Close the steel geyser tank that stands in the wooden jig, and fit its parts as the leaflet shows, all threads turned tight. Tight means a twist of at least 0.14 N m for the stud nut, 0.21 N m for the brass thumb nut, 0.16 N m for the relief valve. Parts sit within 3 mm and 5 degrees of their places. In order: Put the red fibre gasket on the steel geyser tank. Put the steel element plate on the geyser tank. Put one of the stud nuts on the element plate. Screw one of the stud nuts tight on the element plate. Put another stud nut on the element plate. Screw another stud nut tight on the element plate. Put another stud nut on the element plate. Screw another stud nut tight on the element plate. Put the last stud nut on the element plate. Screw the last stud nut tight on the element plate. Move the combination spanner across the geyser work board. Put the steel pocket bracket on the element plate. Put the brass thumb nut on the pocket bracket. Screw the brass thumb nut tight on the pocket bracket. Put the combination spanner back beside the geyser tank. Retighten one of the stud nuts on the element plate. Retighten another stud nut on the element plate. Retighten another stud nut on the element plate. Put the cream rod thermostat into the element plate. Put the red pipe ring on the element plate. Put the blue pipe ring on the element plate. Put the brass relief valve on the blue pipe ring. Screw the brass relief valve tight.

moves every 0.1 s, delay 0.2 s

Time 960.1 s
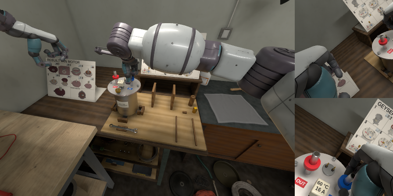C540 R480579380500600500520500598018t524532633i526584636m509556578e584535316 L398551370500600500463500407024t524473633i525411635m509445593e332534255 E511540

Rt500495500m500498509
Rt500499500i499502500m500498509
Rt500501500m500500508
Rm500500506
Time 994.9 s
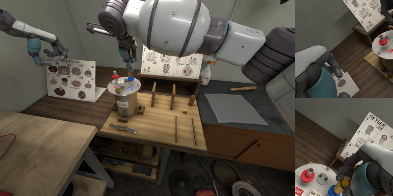C540 R479561380500600500520500598000t508546653i537573655m509555587e582525316 L398551370500600500463500407024t524473633i525411635m509445593e332534255 E511540

Rt513506498i493495498
Rt513508498i493494498
Rt512509497i494493497
Rt510510497
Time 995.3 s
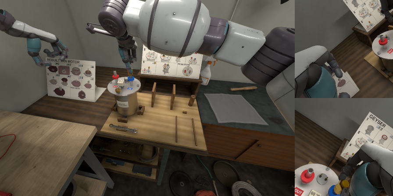C540 R479561380500600500520500598006t513541653i530578655m509555587e582525316 L398551370500600500463500407024t524473633i525411635m509445593e332534255 E511540

Rt505500499i498501500
Rt503497499i499504500
Rt501496499i499504500
Rt495498500i504502500
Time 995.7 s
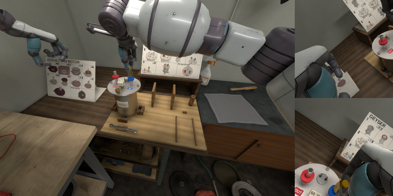C540 R479561380501600500520500598010t523538653i523581655m509555587e582525316 L398551370500600500463500407024t524473633i525411635m509445593e332534255 E511540

Rt488501500i512499500
Rt483507500i516494500
Rt485509500i514492500
Rt493509500i506491500
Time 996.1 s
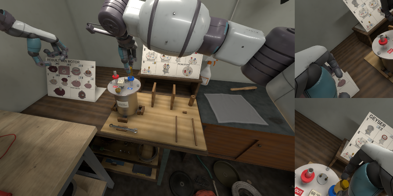C540 R479561380501600500520500598013t515536653i532583655m509555587e581525316 L398551370500600500463500407024t524473633i525411635m509445593e332534255 E511540

Rt502510500i498491499
Rt508510499i494490498
Rt509506500
Rt509505499i496495498
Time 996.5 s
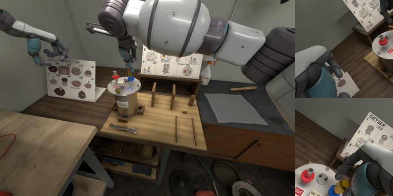C540 R479561380501600500520500598000t505547653i539572654m509555587e581525316 L398551370500600500463500407024t524473633i525411635m509445593e332534255 E511540

Rt509504499i496496498
Rt510504499i494496498
Rt512505498i494496497
Rt512506498i493495497
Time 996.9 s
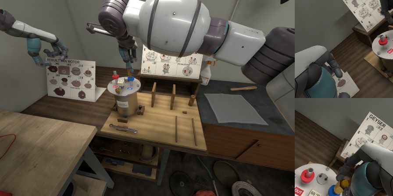C540 R479561380500600500520500598000t508545653i536574655m509555587e582525316 L398551370500600500463500407024t524473633i525411635m509445593e332534255 E511540

Rt513507497i493494497
Rt513508498i494493498
Ri496492498
Rt506510497
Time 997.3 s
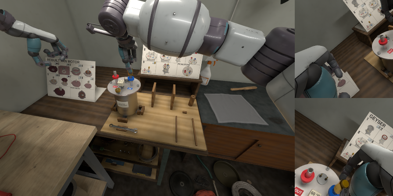C540 R479561380501600500520500598007t516540653i527579654m509555587e582525316 L398551370500600500463500407024t524473633i525411635m509445593e332534255 E511540

Rt504505498i499495499
Rt503499499i499502499
Rt503496500i499504500
hold
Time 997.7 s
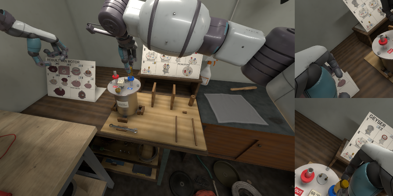C540 R479561380501600500520500598009t521539653i524581655m509555587e582525316 L398551370500600500463500407024t524473633i525411635m509445593e332534255 E511540

Rt500498500
Rt499499500i501501500
Rt498499500
Rt500499500i500499500
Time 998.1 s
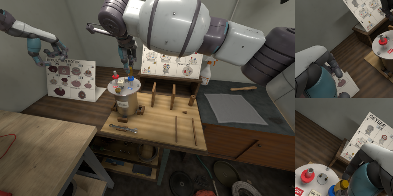C540 R479561380501600500520500598015t523535653i524585655m509555587e581525316 L398551370500600500463500407024t524473633i525411635m509445593e332534255 E511540

Rt499498500m500499504
Rt499498500m500499506
Rt498499500
Rt499504500i500497500
Ri500496500
Rt500504500i500495500
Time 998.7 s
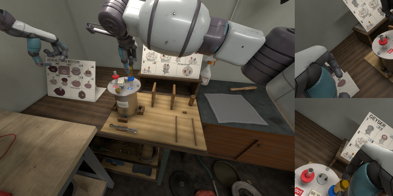C540 R479561380501600500520500598015t521533653i523583655m509554592e581525316 L398551370500600500463500407024t524473633i525411635m509445593e332534255 E511540

Rt500503500i499500500
Rt500503500i500501500
Rt500502499i501495499
Rt500505499i501490498m500500497
Rt501508498i502487497m500499496
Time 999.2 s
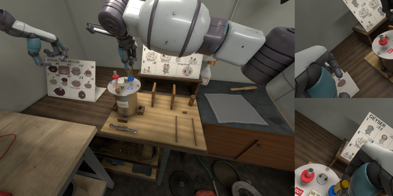C540 R479561380501600500520500598010t521538653i523582655m509554593e581525316 L398551370500600500463500407024t524473633i525411635m509445593e332534255 E511540

Rm500500496
Rt501509497m500500496
Rm500500496
Rm500500496
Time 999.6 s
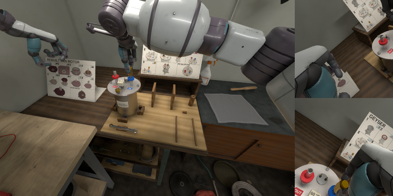C540 R479561380501600500520500598008t522538653i523579655m509554588e581525316 L398551370500600500463500407024t524473633i525411635m509445593e332534255 E511540

Rt501509498m500500496
hold
Rm500500496
hold
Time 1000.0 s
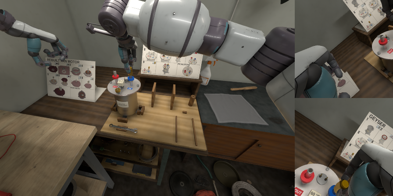C540 R479561380501600500520499598008t522539653i523579655m509554583e581525316 L398551370500600500463500407024t524473633i525411635m509445593e332534255 E511540

hold
Rm500501498
hold
hold
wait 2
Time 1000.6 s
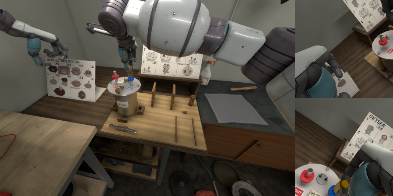C540 R479561380501600500520500598009t522539653i523579655m509555579e581525316 L398551370500600500463500407024t524473633i525411635m509445593e332534255 E511540

Rt501508498i501492498m500500501
Rt500498500i500502500m500500502
Rt499495500i501505500m500500503
Rt494497500i506503500m500500504
Rt488501500i512498500
Rt484507500i515493500m500500503
Rt487509500i512491500
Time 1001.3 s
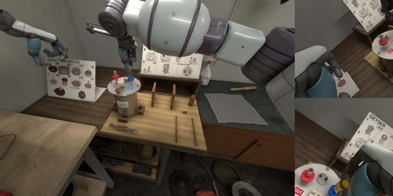C540 R479561380501600500520500598013t515535653i530583655m509555583e581525316 L398551370500600500463500407024t524473633i525411635m509445593e332534255 E511540

Rt495509500i504492499
Rt505510499i497490498m500500501
Rt510512499i494489497m500500501
Rt511507500i495492498m500500501
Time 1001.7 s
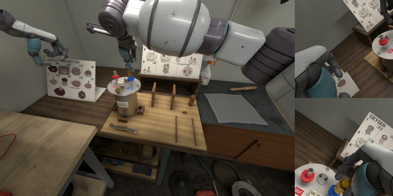C540 R479561380501600500520500598000t505546653i540572654m509555585e581525316 L398551370500600500463500407024t524473633i525411635m509445593e332534255 E511540

Rt510505500i495493498m500500501
Rt510505499i494494498
Rt511506498i494494497
Rt512506498i493493497m500500501
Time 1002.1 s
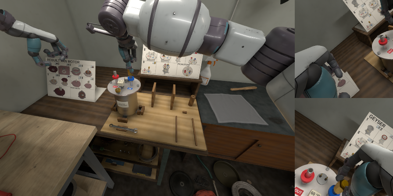C540 R479561380500600500520500598000t508545653i536573655m509555586e582525316 L398551370500600500463500407024t524473633i525411635m509445593e332534255 E511540

Rt513507497i493493497
Rt513509497i493492497
Rt512510496i494490496
Rt511512496i497489497
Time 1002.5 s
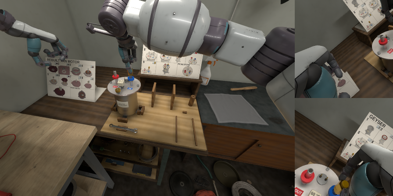C540 R479561380500600500520499598007t516539653i528578655m509555587e582525316 L398551370500600500463500407024t524473633i525411635m509445593e332534255 E511540

Rt505500500i498501500
Rt503497500i499503500
Rt501495500i499504500
Rt497497499i502503499
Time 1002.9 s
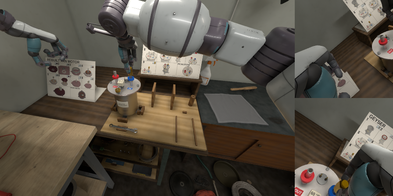C540 R479561380500600500520499598011t523537653i523582655m509555587e582525316 L398551370500600500463500407024t524473633i525411635m509445593e332534255 E511540

Rt489500500i509500500
Rt483505500i515495500
Rt484509500i516491500
Rt492510499i509491499
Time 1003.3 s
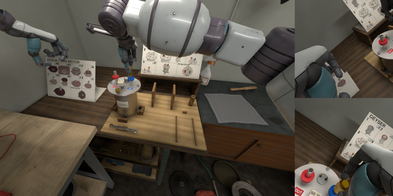C540 R479561380501600500520500598013t512536653i533582655m509555587e581525316 L398551370500600500463500407024t524473633i525411635m509445593e332534255 E511540

Rt501510500i500490499
Rt508511499i494489498
Rt509511499i493489497
Rt510506500i495493498
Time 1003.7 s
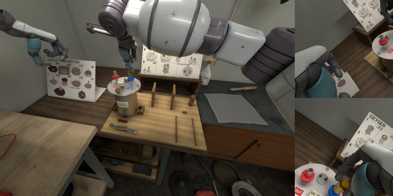C540 R479561380501600500520500598000t506547653i539571655m509555587e581525316 L398551370500600500463500407024t524473633i525411635m509445593e332534255 E511540

Rt510505499i495494497
Rt512505499i495494497
Rt512506498i494494497
Rt513507498i493493497
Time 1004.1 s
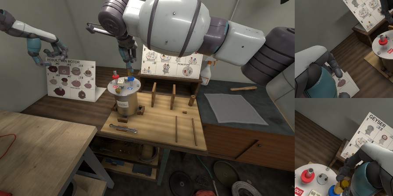C540 R479561380500600500520500598000t509544653i536574655m509555587e582525316 L398551370500600500463500407024t524473633i525411635m509445593e332534255 E511540

Rt513508497i492492497
Rt513509497i493491497
Rt512511496
hold
